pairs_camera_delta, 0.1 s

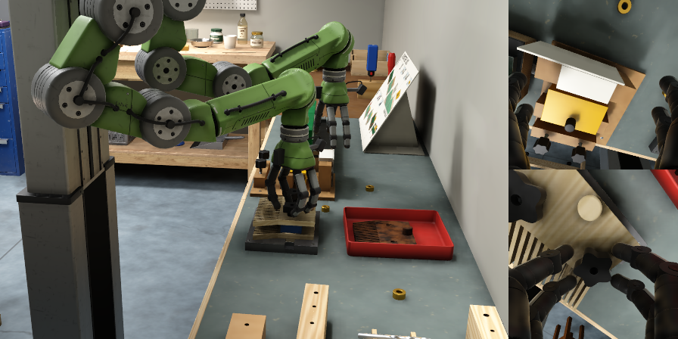R 82 77 1428, -1 95 32, 66 25 -71, 37, tips 18 -26 147, 18 27 147, -18 26 146, -18 -26 146. L 205 -90 1753, -1 95 32, 20 32 -93, 126, tips 18 74 147, 18 -74 147, -18 -74 147, -18 74 147. Base. Camera 620, 1 -95 -32

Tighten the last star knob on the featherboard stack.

R: position x=+0 y=+0 z=+0 rotation rx=+0.0 ry=+0.3 rz=+0.0 grip=-2 thumb thumb_x=+0 thumb_y=+3 thumb_z=+0 index index_x=+0 index_y=-3 index_z=+0 middle middle_x=+0 middle_y=-2 middle_z=+0 ring ring_x=+0 ring_y=+3 ring_z=+0 | L: position x=+0 y=+0 z=+0 | base forward=+0 left=+0 turn_left=+0.0
